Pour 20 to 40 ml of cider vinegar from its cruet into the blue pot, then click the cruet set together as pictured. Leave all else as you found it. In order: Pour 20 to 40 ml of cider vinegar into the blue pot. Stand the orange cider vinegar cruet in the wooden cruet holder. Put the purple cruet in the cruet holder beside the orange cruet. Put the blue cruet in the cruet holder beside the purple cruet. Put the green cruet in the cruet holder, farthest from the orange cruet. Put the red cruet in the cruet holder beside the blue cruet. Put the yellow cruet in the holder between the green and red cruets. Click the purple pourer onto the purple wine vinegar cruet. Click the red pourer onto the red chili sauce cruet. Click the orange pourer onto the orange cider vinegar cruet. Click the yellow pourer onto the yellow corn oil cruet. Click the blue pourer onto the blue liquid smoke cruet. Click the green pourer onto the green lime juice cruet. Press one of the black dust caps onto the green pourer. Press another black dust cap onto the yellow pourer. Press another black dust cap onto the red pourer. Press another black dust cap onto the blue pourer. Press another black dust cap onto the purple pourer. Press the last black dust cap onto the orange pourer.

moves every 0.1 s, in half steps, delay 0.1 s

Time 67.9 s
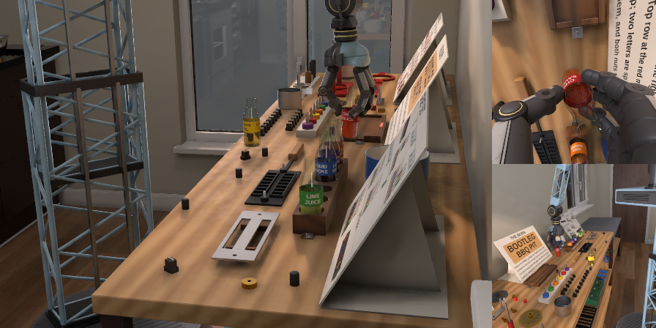C517 R560604705504600498591495460039t500474674i530518675m500536679r470518676e510428723

R446430407e451434429
R447430404e447436430
R445432405500500500500t500515495i500499500m500479495e442440433
R447432404499500498500t500514496i500500501m500480496e441442438
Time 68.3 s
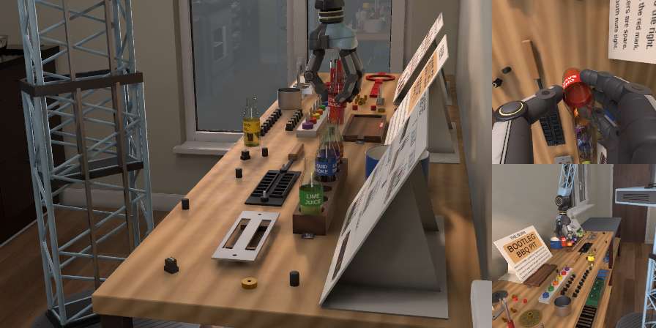C517 R549590687505600499591495460038t500474675i530517675m500535679r470517676e499415708

R447434404t500513497e439448439
R450436402502500499500t500511497m500479495r500501500e439452442
R453440399502500499500t500509497i500501500m500482496r500502500e439460442
R459442394t500506498i500503501m500484496r500504501
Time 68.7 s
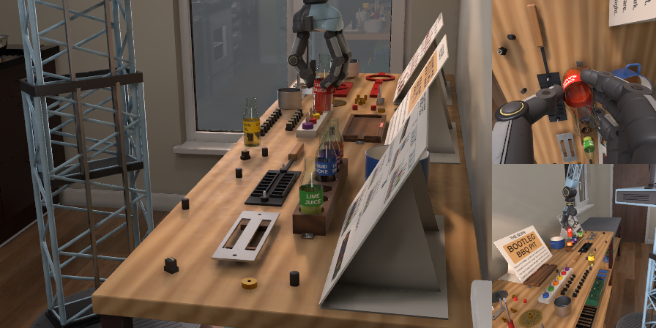C517 R539577667507600499591493460039t500473675i530517676m500536680r470517676e487405696

R463446390t500504499i500505501m500486497r500505501
R474454384499500498500t500502499
R481466380t500504499m500484496
R496482379500500497500t500509498i500499500m500482495r500499500
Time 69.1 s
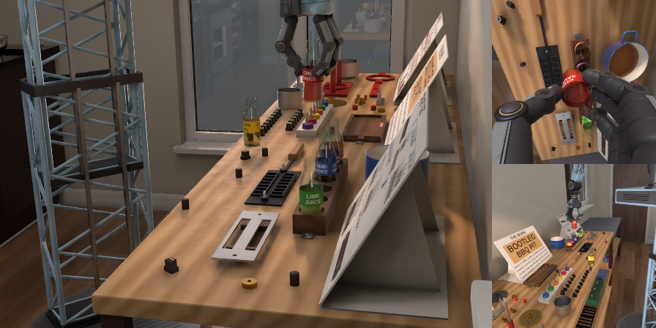C517 R532567644508600499591492460040t500471676i530521677m500534679r470522677e477402684

R505498381t500515495i500496499m500481495r500496499
R512530392t500519493i500494498m500480494r500494498
R515560405t500518494r500495499
R511590429t500515496i500498500m500482496r500498500
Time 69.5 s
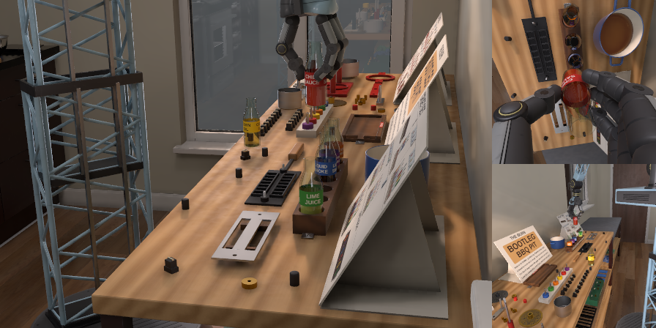C517 R533570621508600500591492460039t500472675i530518675m500534679r470518675e476413670

R509608451t500513496
R504614473499502496500t500512497i500501501m500483496r500502501
R503610487t500508498i500502500m500484496r500503501
R500588497t500506499i500503501m500485497r500504501
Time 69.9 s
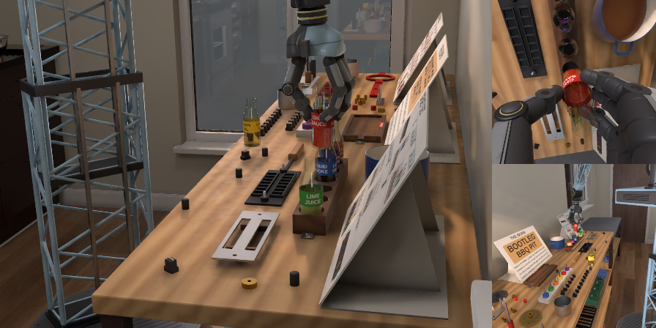C517 R535591611509600500591492460039t500472675i530517676m500535680r470517676e480431660

R500562500t500503499i500505501m500487497r500504501
R501530504t500503499r500504501
R500510503t500503499i500504501m500489497
Rt500505499i500502501m500487497
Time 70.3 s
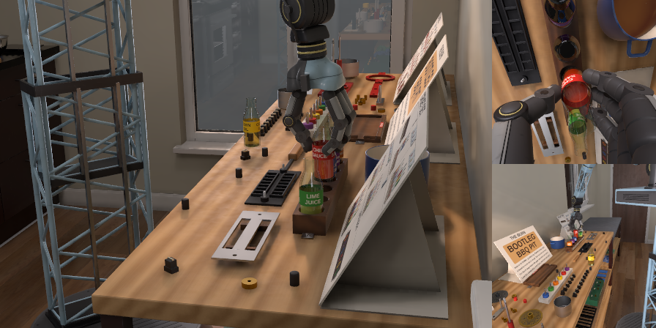C517 R535602611510600500591491459040t500470676i530522677m500533679r470522677e482438658

Rt500509498i500499500m500485497r500499500
R498500501t500515495i500495498m500483495r500495498
R496510501500500503500t500517494i500494498m500483495
R493522501501500507500t500515495i500496499
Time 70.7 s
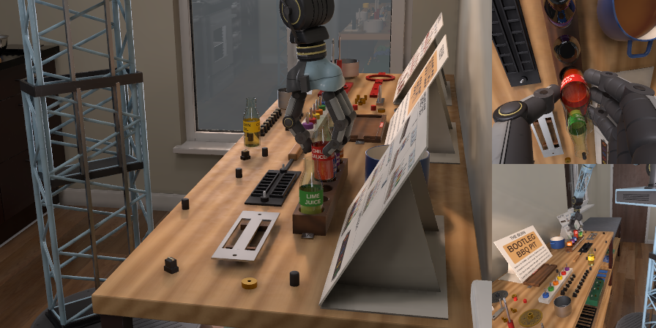C517 R535603611510599499591491459039t500470676i530520676m500532679r470520676e482438658

R496532501t500513496i500499500m500483495r500499500
R499536498500500503500t500511497
R497536500i500501500m500484496r500501501
R500534500t500508498m500488497
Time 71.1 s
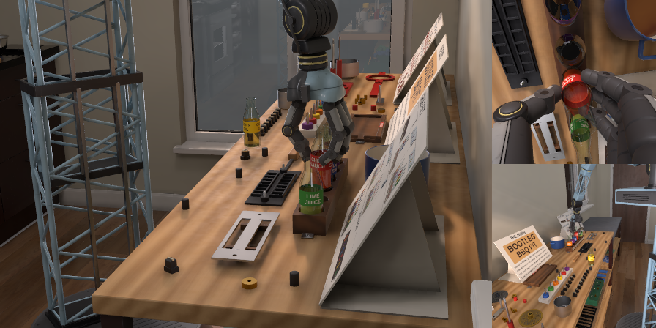C517 R534609611507600499591494459039t500471675i530518676m500534679r470518676e484444658

R501538504t500502500m500496500
R501530502t500499500m500500501r500500499
R498514501m500501500
hold
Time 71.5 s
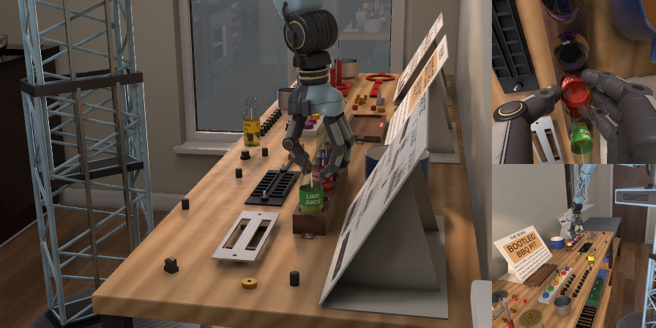C517 R534616611506600500591494459042t500470676i530519676m500535680r470519676e486449657

hold
R502500499
Rr500501500
R499498498t500497499i500504500m500503499r500504500
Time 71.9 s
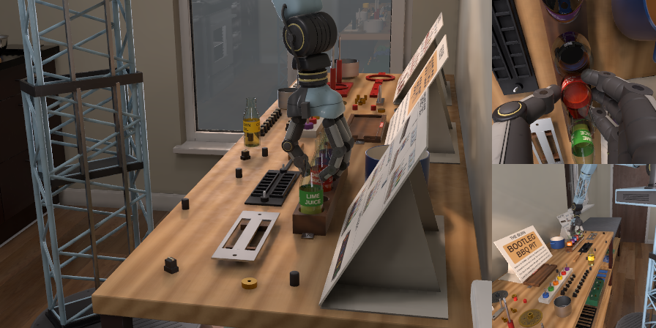C517 R534616611507600499591494459043t500469676i530519676m500536680r470519675e486449656

R500496500t500492500i500512501m500506499r500512502
Rt500488500i500517502m500508499r500517502
Rt500488500i500518502m500508499r500518502
Rt500492500i500513501m500504499
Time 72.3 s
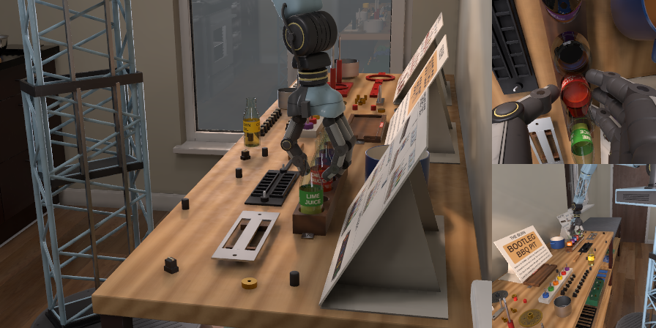C517 R534615611507600499591494459057t500462676i530531677m500542679r470531677e485449657

Rt500496500
Rm500498500r500503500
R500488500e505490509
R500468500i500501500r500502500
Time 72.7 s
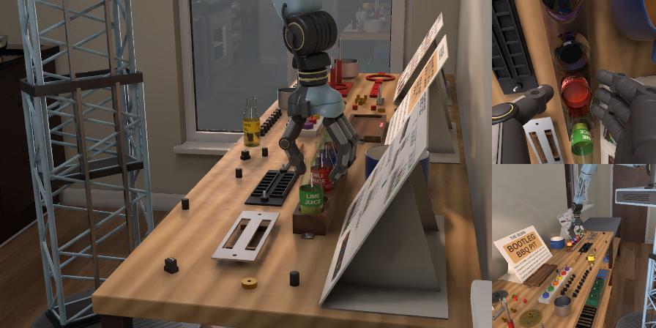C517 R534615611507600499591494459064t500457676i530541678m500544678r470540678e486448657

R500444503t500499500i500502500
R497426505
R493416516500498500500i500501500
R488414536
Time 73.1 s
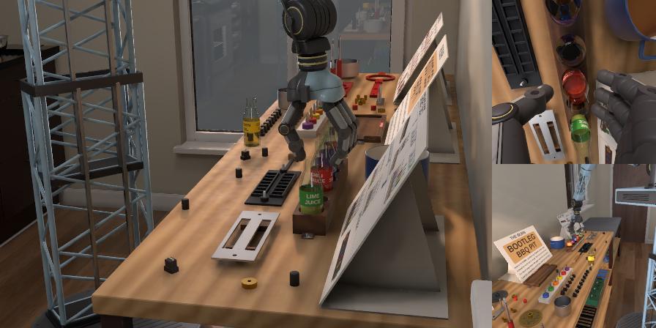C517 R534603612507600499591493459063t500456676i530542678m500543678r470542678e484436661

R480424566500496503500
R474438591500496503500
R467460611501494502500
R466476619501494502500
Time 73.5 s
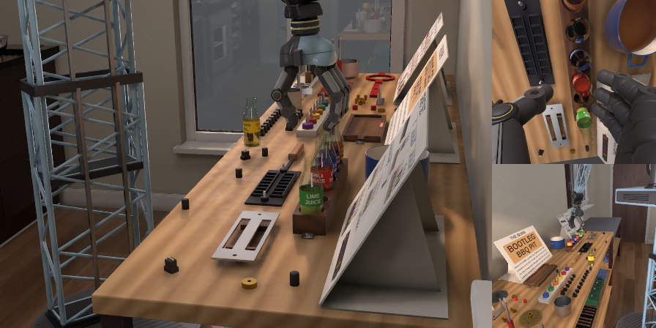C517 R530589626507600499592493462063t500456676i530542678m500543678r470542678e481419670

R463490622
R466500625501496502500
R466506625500494503500
R464508623500494503500
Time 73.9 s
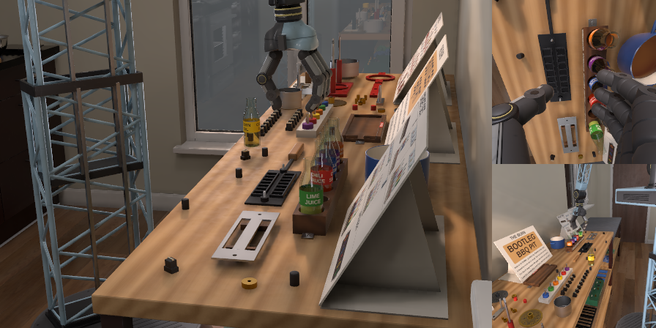C517 R522587651506600499594494465063t500456676i530542678m500543678r470542678e483410681

R464508623501494502500
R464508623501494502500
R463508622501492502500
R463508624501494502500
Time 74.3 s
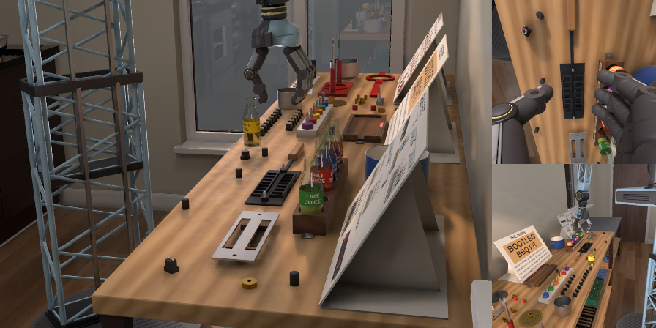C517 R515589676506600499595494470063t500456676i530542678m500543678r470542678e487407692

R463506624501494502500
R464508623500494503500
R464508623
R464510623501496502500
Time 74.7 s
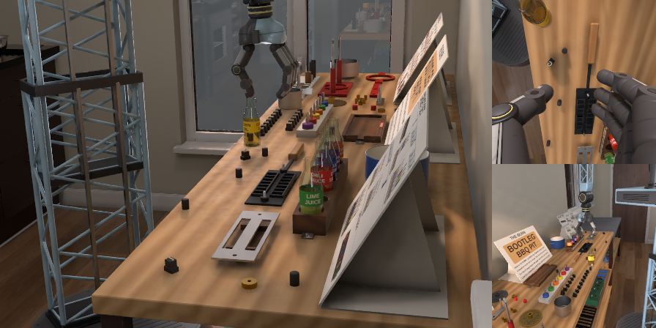C517 R507590701505600499596495474063t500456676i530542678m500542678r470542678e492406707

R465510617501496502500
R467510608501496502500
R475512586
R485518554
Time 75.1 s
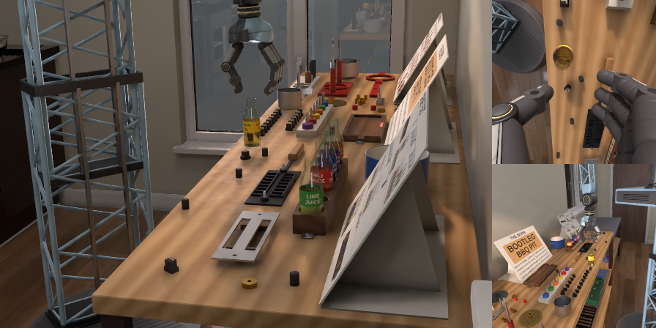C517 R500592724504600499597496476063t500456676i530542678m500542678r470542678e498408721

R492518522
R497510505
R498502501
hold
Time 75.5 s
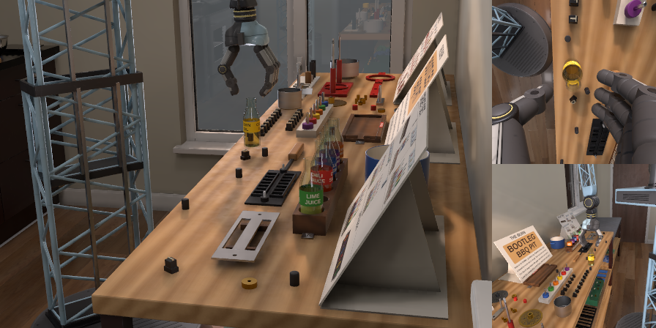C517 R499595729504600499597496476063t500456676i530542678m500542678r470542678e500410723

hold
R500512500e507512489
R501530502e518532485
R501554502e533558480
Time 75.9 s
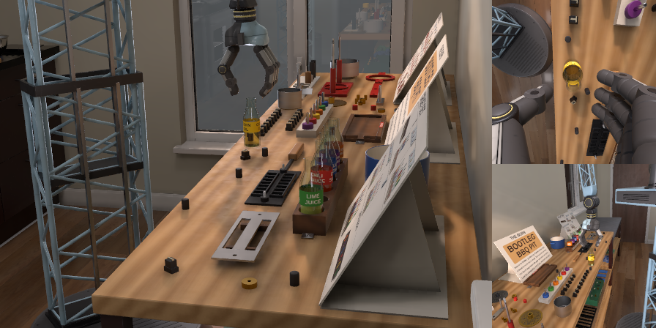C517 R499596729504600499597496476063t500456676i530542678m500542678r470542678e501413721

R501574502
R500578500
R499566498
R500548500t500504500i500496500m500496500r500497500
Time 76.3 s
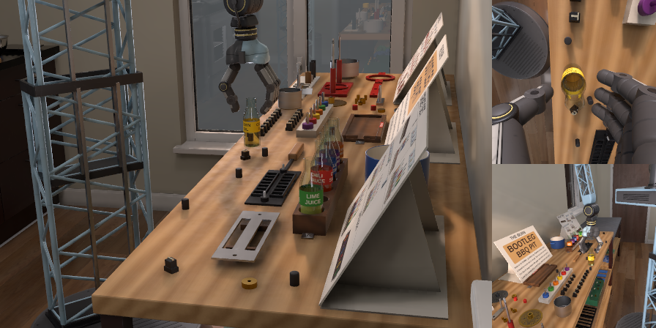C517 R499611729503600499597496476063t500456676i530542678m500542678r470542678e509428717

R500536500t500507500i500493500m500493500r500493500
R498524501t500510500i500490500m500490500r500490500
Rt500512500i500489500m500489500r500489500
Rt500508500i500493500m500493500r500493500
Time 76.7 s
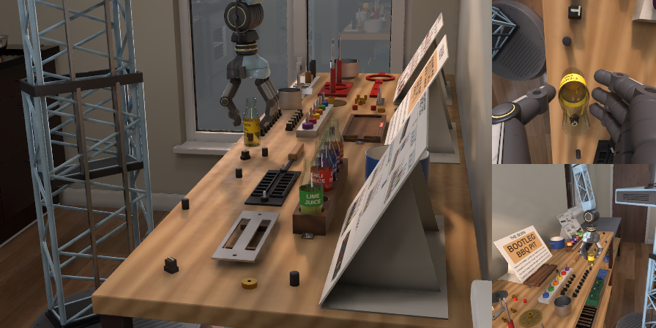C517 R499618729504600499597496476049t500463676i530535678m500535678r470535678e512434716

Rt500505499i500498500m500497500r500498500
Rt500511497i500496499m500494498r500497499
R502490496t500518494i500493498m500489497r500493498
R502476493t500518494i500492498
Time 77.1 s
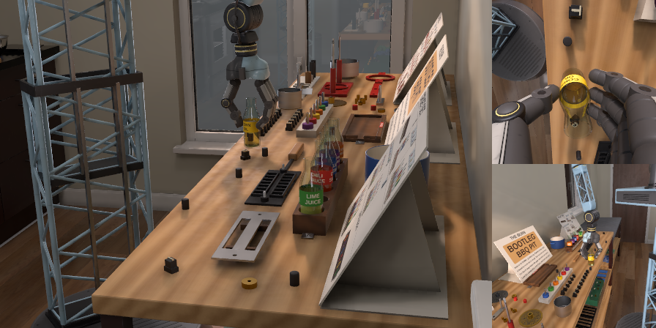C517 R499617729504600499597496476041t500469675i530529677m500533678r470529677e511434716

R507462471t500518494i500491498m500483496r500491498
R511456441t500516495m500479495
R520452408i500495499m500477494r500495499
R523450390500500500500m500476494r500497500
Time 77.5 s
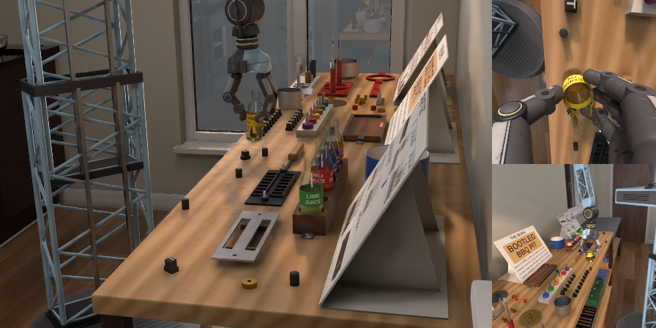C517 R501610722504600499597496476040t500474674i530520675m500537679r470520675e506424710

R527448382499500498500
R527448382i500498500r500498500
R528450380500500497500t500516496i500498500m500475494
R527450379
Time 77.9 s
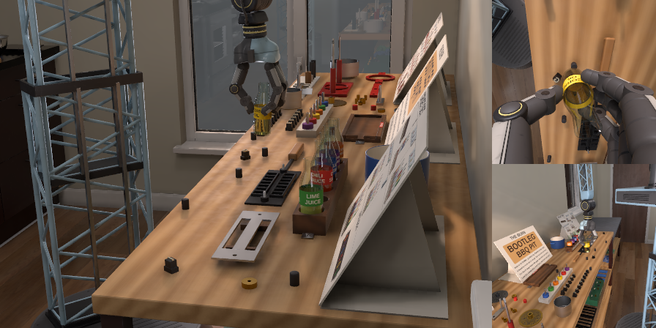C517 R506600698505600499597495476039t500473674i530518675m500536679r470518675e494414696

R527450379
R527450382499500498500i500498499m500473493r500499500
R527450382t500514495m500479495
R527450379499500498500t500511497i500500501m500481496r500501501
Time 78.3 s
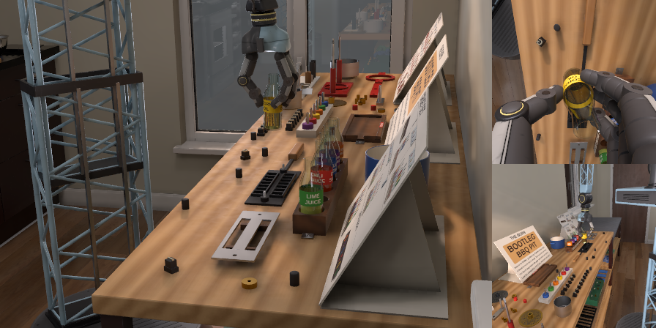C517 R513589671506600499597494476039t500474675i530517675m500536679r470517675e483408685

R527450379t500509497i500502501m500482496r500503501
R527450382500500497500t500508498i500503501m500483496r500504501
R528450383t500506498i500504501r500504501
R527452382t500505499m500484497r500503501e467498463
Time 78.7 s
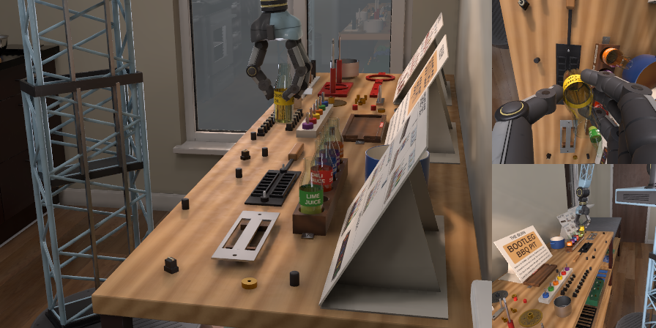C517 R518580650507600500597493476040t500473676i530519676m500536680r470520676e474405676

R528452380499500498500t500505499e472504466
R528456380t500508498i500500499m500481495r500499500e475510464
R527466382499500496500t500510497i500499500e481522458
R525480383t500510497m500484496r500499500e487534453
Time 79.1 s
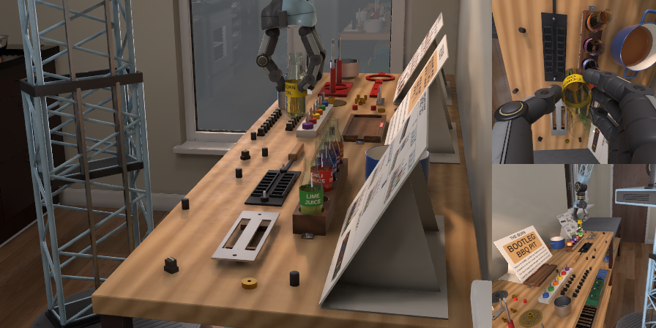C517 R524571625507600500597493476040t500471676i530521676m500534679r470521677e469407668

R524504391t500509497i500500501m500485496
R523530403t500508497i500501500r500501500
R519560419t500507498m500486497
R514584439i500502500r500502500
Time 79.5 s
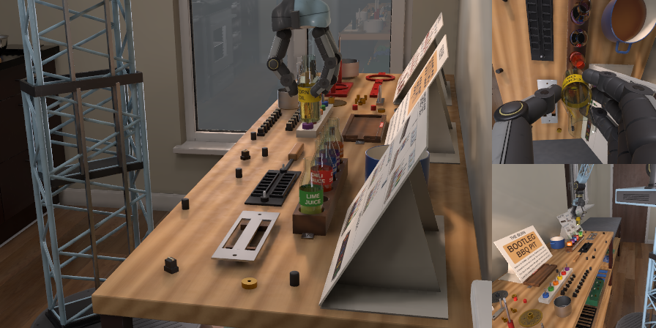C517 R529574604509600500597492477040t500471676i530521677m500534679r470521677e469420657

R508604460t500509497i500501500m500483496r500501500
R506614476t500513496i500498499m500481495r500498499
R502602490t500515495i500497499r500497499
R502578499t500516495i500496499m500480495r500496499
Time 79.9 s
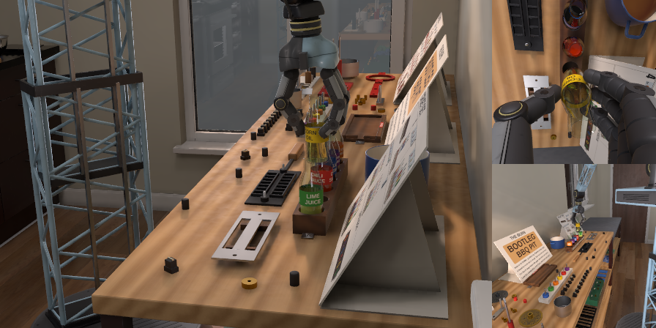C517 R531595596508600500597492476040t500471676i530521676m500534679r470521676e473439649

R501544502
hold
Rt500513496i500500501m500482495r500500501
R498498501t500510497i500502501m500483496r500502501
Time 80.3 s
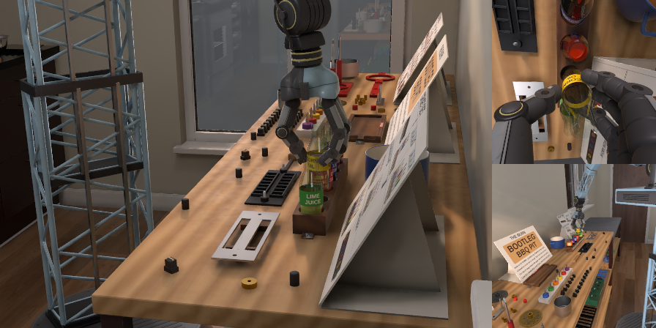C517 R531603595509600500597491476040t500472676i530518676m500535680r470518676e474443648

Rt500508498m500484496r500503501
Rt500506498i500503500m500485496r500503500
R498502501t500505499i500504501m500486497r500503501
R494510502497500500500t500504499m500487497r500503501
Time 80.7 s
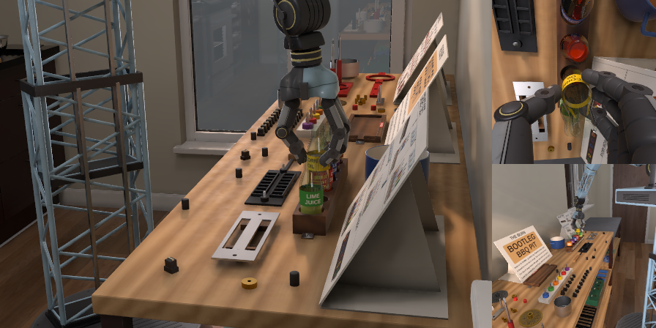C517 R531603596509600499597491476040t500471676i530520677m500534679r470521677e474444648

R493522504t500508498i500501500m500483496r500501500
R494532502498500501500t500513496i500497499m500482495r500497499
R498536501r500497499
R500536500
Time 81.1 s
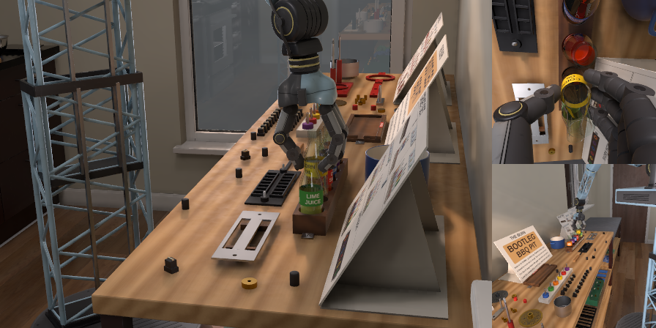C517 R530608596508600498597491477040t500470676i530521677m500533679r470521677e476448648

R500534500t500509498i500499500m500487497
R500530500t500502499i500501500m500496499r500501500
R500524500t500499500i500502500m500501500
R498514501r500502500
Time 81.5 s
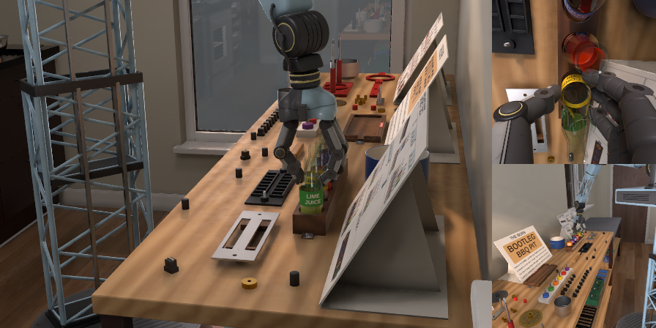C517 R530615596508600498597492477041t500470676i530520676m500535679r470520676e477453647

hold
hold
R500500500m500498500
Rt500497500i500503500m500501500r500503500
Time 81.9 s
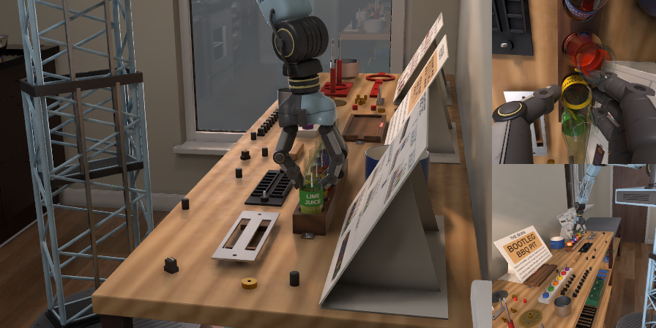C517 R530616596509600498597491477043t500469676i530521676m500536680r470522677e477454647

R500498500t500493500i500508501m500504500r500508501
R500496500t500489499i500513501m500507498r500513501
Rt500490499i500515501m500509498r500515501
Rt500492500i500513501m500506499r500513501
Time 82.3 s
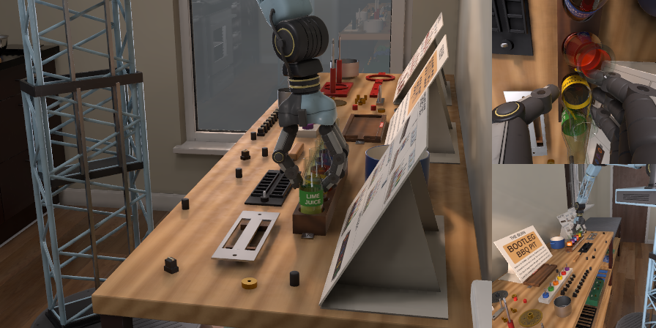C517 R530616596509600498597491477055t500462676i530530677m500540679r470531677e477453647

Rm500502500
Rm500499500
R500496500t500499500i500502500m500497500
R500484500
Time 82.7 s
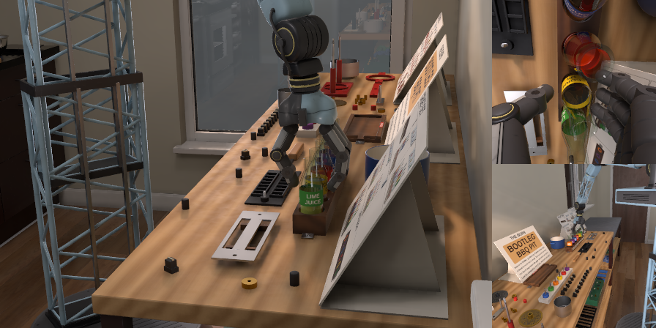C517 R530616596509600498597491477064t500456676i530540678m500544678r470541678e477453647

R500468500
R498454501
R498446504
R503436510
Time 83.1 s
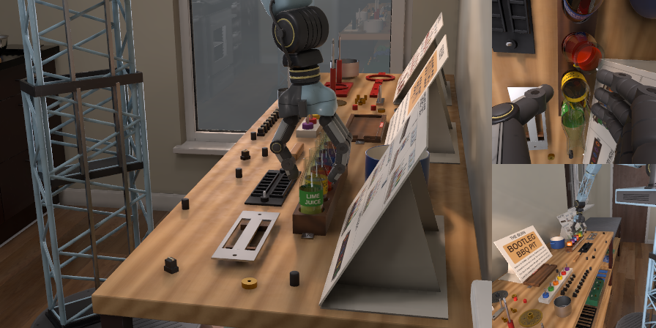C517 R530609596509600498597491477062t500456676i530541678m500542678r470541678e475446648

R508436519
R512448524
R509466524
R506484513
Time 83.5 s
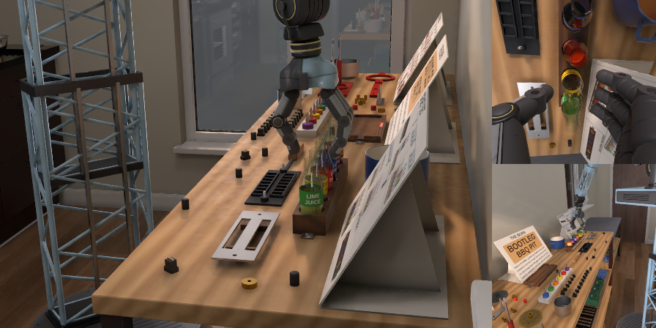C517 R531597600509600498597491477062t500456676i530541678m500542678r470541678e475436652

hold
hold
hold
Rt500497501i500506501m500503501r500506501
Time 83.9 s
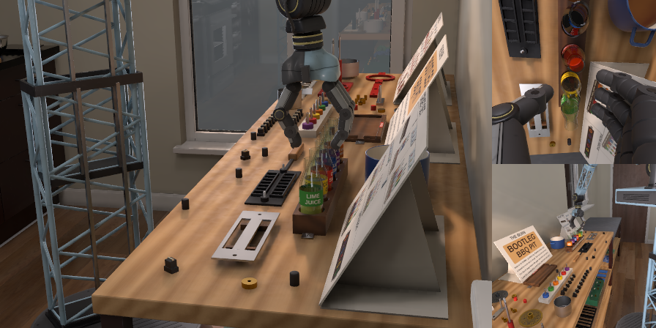C517 R532596601509600498597491477062t500456676i530541678m500542678r470541678e475436653

R498500501t500484504i500527503m500515503r500524502
Rt500471504i500553496m500533503r500548499
Rt500461501i500561488m500542500r500564487
R500500500t500465497i500551482m500534497r500558479
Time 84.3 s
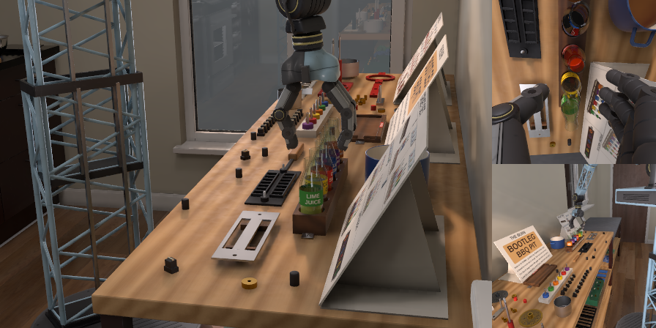C517 R532596601509600498597491477103t500438680i530578680m500564682r470575681e475436653

Ri500531484r500529486
Rt500487496i500518487r500516489
Ri500510492m500502499r500509492
hold
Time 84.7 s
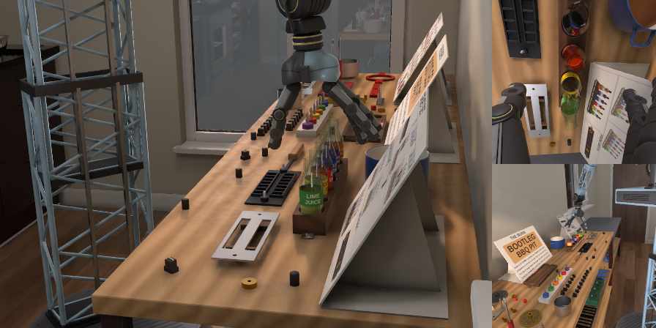C517 R532596601509600498597491477152t500410677i530620660m500590679r470619662e475436653

R502498512t500502499m500496499r500503497
R507496530t500506500m500493500
R514494558t500510500m500490500
R521496581t500510500m500490500
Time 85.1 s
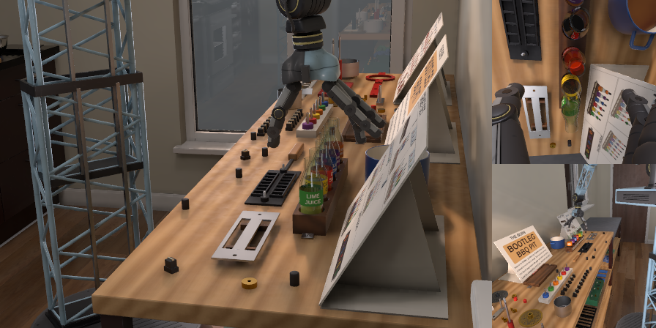C517 R533596605509600498597491477149t500413676i530625657m500585678r470621660e477434656

R522498596t500510500m500490500
R523500603t500508499m500490499
R521498604t500507499m500490499
R521500604500500500500t500506500m500489500
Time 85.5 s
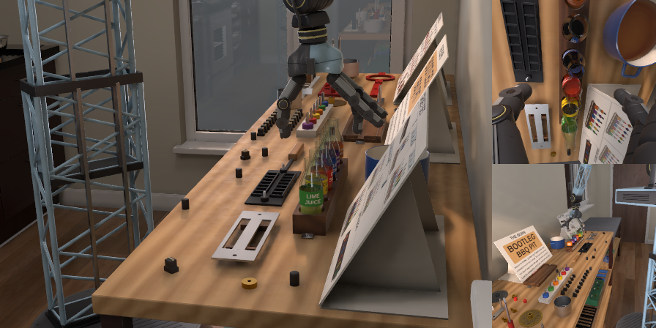C517 R537595624509600498597491476124t500424676i530625657m500571678r470621660e484428666

R524500605t500506500m500489500
R524500605t500507500m500489500
R524500605t500508500m500489500
R524500605t500509500m500489500
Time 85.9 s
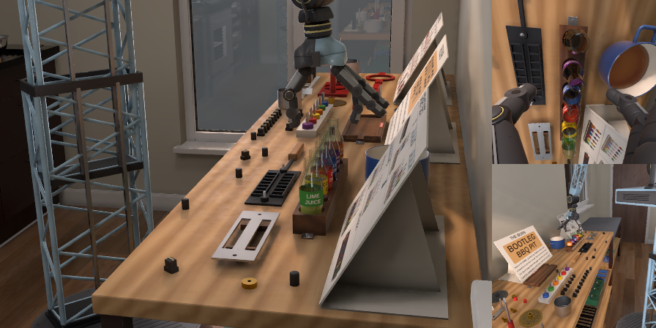C517 R542596646509600497597491476104t500431676i530625657m500558678r470621660e491424679

R524498605t500509500m500488500
R523498606t500509500m500488500
R520500606t500509500m500488500
R520502606t500509500m500488500
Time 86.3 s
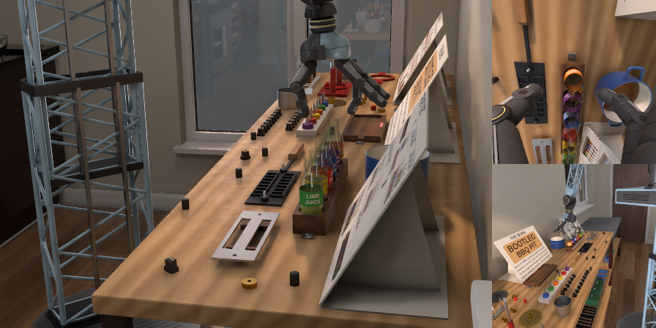C517 R546595667509600498597491476081t500440676i530625657m500545678r470621660e497421693

R519504604t500509500m500488500
R516504607t500509500m500488500
R511506608502500499500t500510500m500488500
R508506607t500511500m500489500
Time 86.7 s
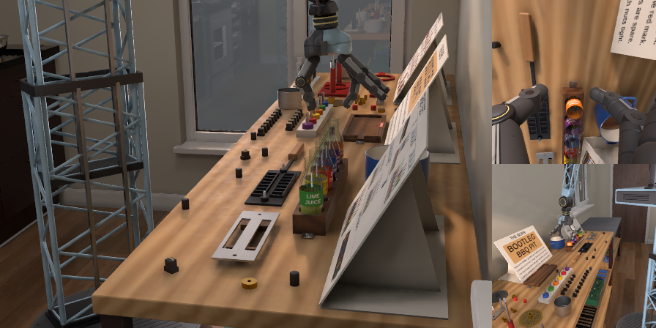C517 R550596689509600498597491476057t500450676i530625657m500530678r470621660e503420708

R504508606t500512500m500495500
R500510607t500512500m500496500
R493514607t500512500
R489516605t500513500m500498500
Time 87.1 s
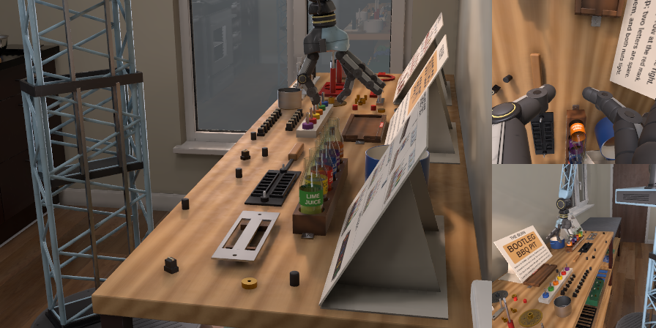C517 R550598710509600498597491476037t500463676i530625657m500523678r470621660e506420724

R483518602t500513500
R478520602t500505498i500499501m500491497r500502498
R475522601t500501500i500500499m500499500r500503497
R470524602499500498500t500502500
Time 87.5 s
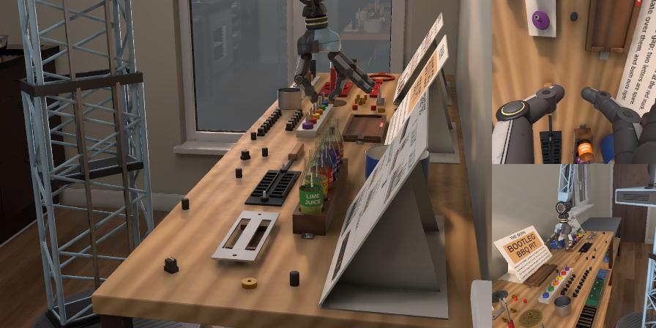C517 R547602731509600498597491476020t500474676i530624657m500518677r470621660e508422740

R471526600t500506499i500499500m500495499r500503497
R473526595t500514496i500498501m500482493r500499500
R480526576t500502500i500505496m500503500r500504496
R487528550t500498501r500503497
